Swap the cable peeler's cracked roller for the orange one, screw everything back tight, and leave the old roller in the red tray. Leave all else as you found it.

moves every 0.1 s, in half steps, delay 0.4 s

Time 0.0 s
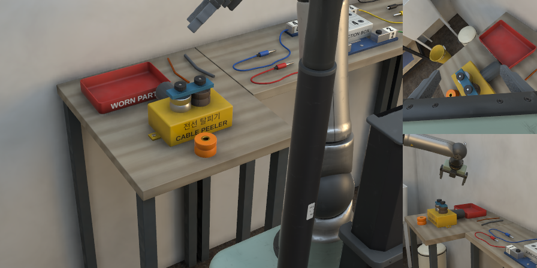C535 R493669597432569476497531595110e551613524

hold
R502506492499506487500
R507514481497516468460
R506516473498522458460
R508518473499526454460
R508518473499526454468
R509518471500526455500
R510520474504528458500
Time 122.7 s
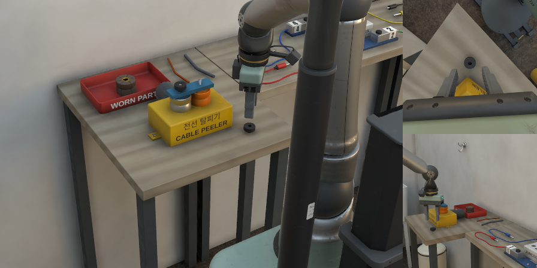C535 R529714576500600500483499401044e555609502

R500518500
R500538498
R500544500
R500536500
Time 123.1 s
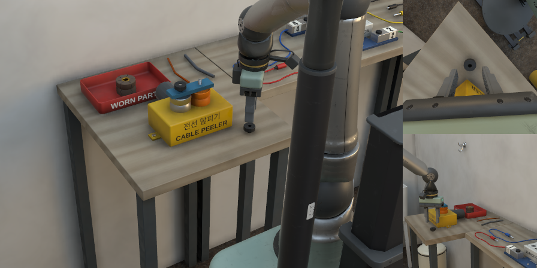C535 R529715576500600500484500401044e555609504

R500526500
R500514500
R500506500
hold
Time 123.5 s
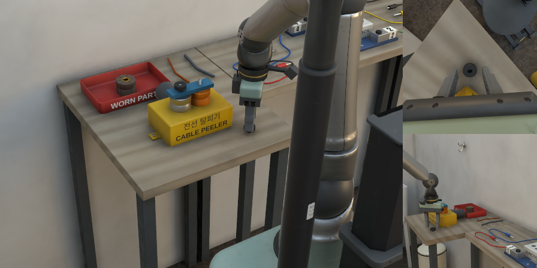C535 R529723576500600500484500401044e555609508

hold
R500500500500500500460
R500500500500500500460
R500500500500500500460
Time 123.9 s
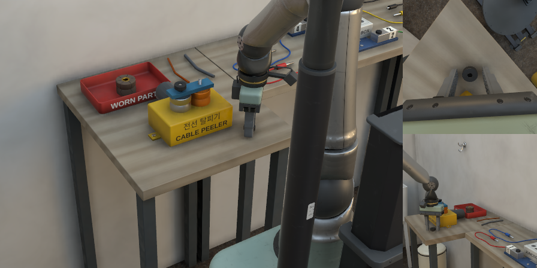C535 R529726575500600500484500401044e555609511

R500500500500500500490
R500500500500500500490
R500500500500500500490
hold
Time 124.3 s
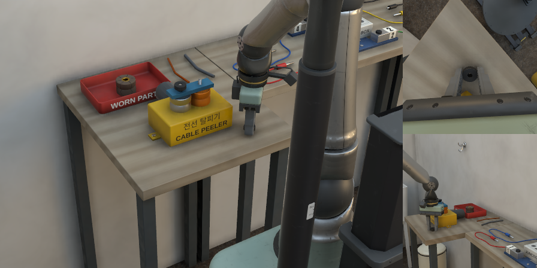C535 R529726575500600500484500401026e555609511

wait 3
R500486500
R500470500500492500500
R496446501500458500500
R491428502500422500500
R483422504500406500500
R473424508500404500500
R462430512500404500500
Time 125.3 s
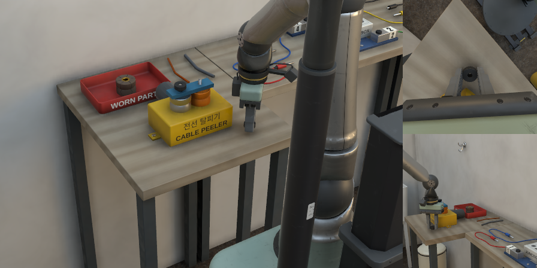C535 R529723575500600500487500401026e555609508

R454436514500404500500
R445444516500404500500
R438452518500404500500
R431462521500404500500
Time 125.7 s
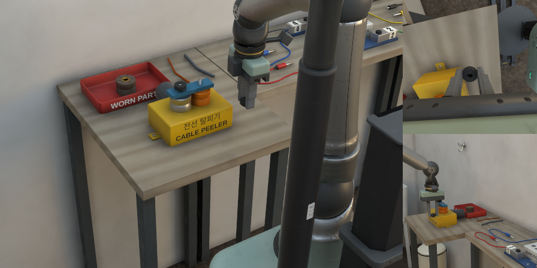C535 R525706577500600500550500413026e555608501

R429472520500406502500
R438490518500418502500
R456506514500434500500e495506540
R476518507500462500500e500506527
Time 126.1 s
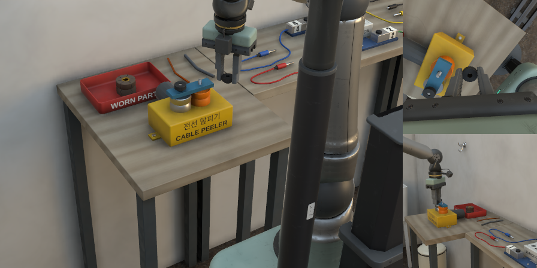C535 R513693580500600500595500470026e554609504

R493522503e502502511
R499516498
R500506500
hold
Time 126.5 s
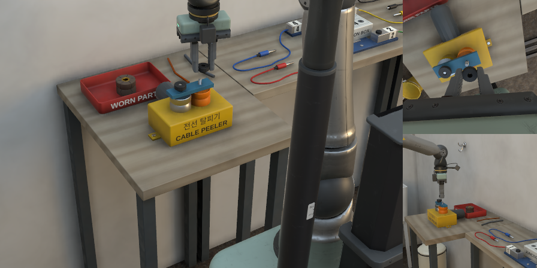C535 R500690584501600499595500531026e552610513

hold
R500508500
R500516500
R500522500
